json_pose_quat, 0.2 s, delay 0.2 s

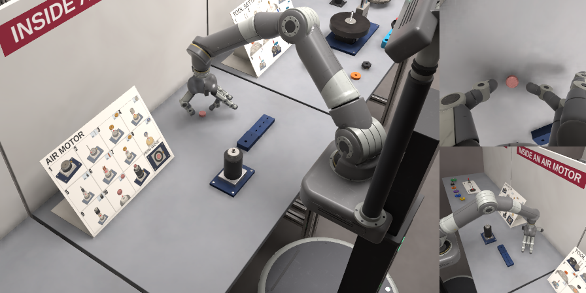R 696 -71 32, 0 0 -100, -61 -79 0, 56, tips 0 -42 169, 30 122 159, 0 36 166, -30 123 159. Base. Camera -190 1100 1311, 40 -58 -71, -82 -57 1
{"arm": {"position": [0.696, -0.071, 0.032], "rotation": [0.000, 0.946, -0.324, 0.001], "gripper": 0.056, "thumb": [0.000, -0.042, 0.169], "index": [0.030, 0.122, 0.159], "middle": [0.000, 0.036, 0.166], "ring": [-0.030, 0.123, 0.159]}, "base": [0.000, 0.000, 0.000]}

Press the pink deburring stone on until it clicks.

{"arm": {"position": [0.696, -0.070, 0.016], "gripper": 0.039, "thumb": [0.000, -0.033, 0.158], "index": [0.030, 0.125, 0.157], "middle": [0.000, 0.030, 0.160], "ring": [-0.030, 0.125, 0.157]}}
